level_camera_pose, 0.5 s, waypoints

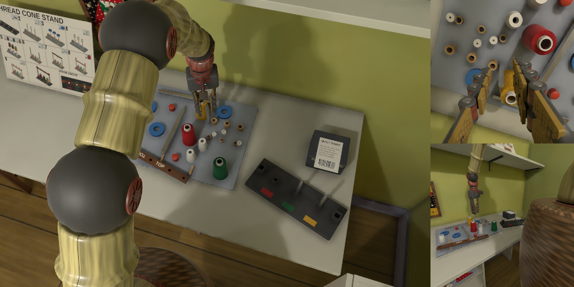R -73 950 669, 0 100 0, -99 0 -12, 30. Base. Camera 1931, -4 87 49, 100 4 0
R482737417500600500401500488030 B500500500

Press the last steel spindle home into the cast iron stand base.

R481738424500600500401500483030
